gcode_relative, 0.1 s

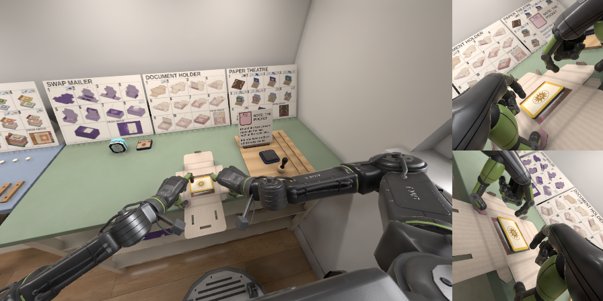R 405 -69 828, 39 13 -91, 66 65 37, 40, tips 15 9 115, 15 85 116, 6 44 75, -10 40 66, -21 39 59. L 413 51 825, 33 -32 -89, -82 37 -44, 39, tips 14 -10 115, 15 -84 116, 6 -44 74, -10 -40 66, -21 -39 60. Base. Head -12 44. Camera 101 -18 1315, 70 -15 -70, -21 -98 0

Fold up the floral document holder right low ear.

T1 G91 G1 X0.3 Y-0.2 Z-2.4 A0.0 B0.0 C0.0 S40.1
T2 G91 G1 X0.0 Y0.0 Z0.0 A0.0 B0.0 C0.0 S45.5
T2 M100 (thumb) 0.6 -0.4 -1.4
